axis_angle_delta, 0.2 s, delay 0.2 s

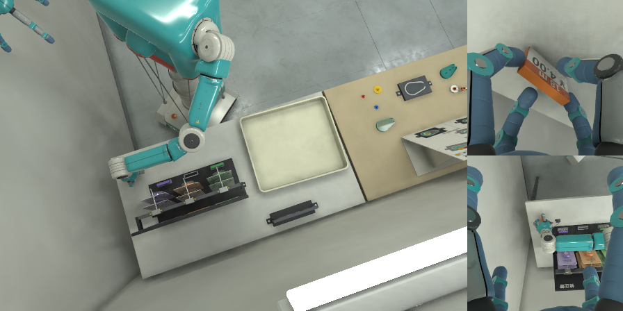R 333 -69 620, 0 0 -100, 0 100 0, 126, tips 0 -73 123, 72 0 123, 0 72 123, -72 0 123. L 575 146 30, 11 -13 -99, -63 76 -17, 30, tips 0 24 121, 33 0 123, 0 -20 120, -33 0 124. Base. Camera 413 577 1201, -13 -8 -99, -53 85 0

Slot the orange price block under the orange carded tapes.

right position: 0.0 0.0 0.0
left position: -0.1 0.0 3.0; gripper: 5.0; thumb: 0.0 0.8 0.2; index: -0.4 0.0 -0.1; middle: 0.0 -1.2 0.3; ring: 0.3 0.0 -0.1
base: 0.0 0.0 0.0
